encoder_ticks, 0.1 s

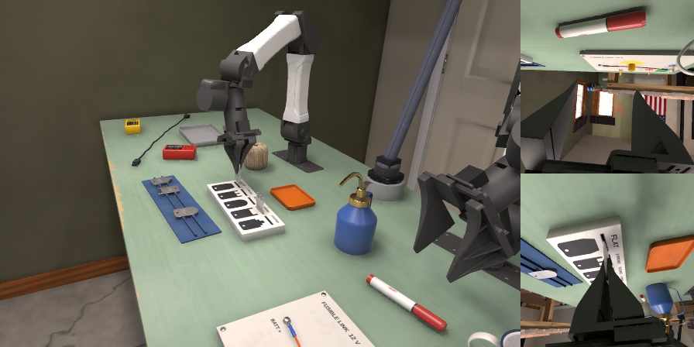R joints 14 0 118 52 68 -66, 336 -202 62, 7 41 -91, -99 14 -1, 1. L joints -22 -47 149 31 59 -34, 290 320 104, 77 -25 -59, 38 92 10, 75. Camera 748 534 423, -50 -76 -40, -84 54 3
2208,2050,3385,2641,2817,1298,1,1799,1512,3749,2405,2718,1665,75

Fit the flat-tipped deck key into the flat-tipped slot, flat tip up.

2220,2054,3392,2633,2835,1306,0,1799,1512,3749,2405,2718,1665,75
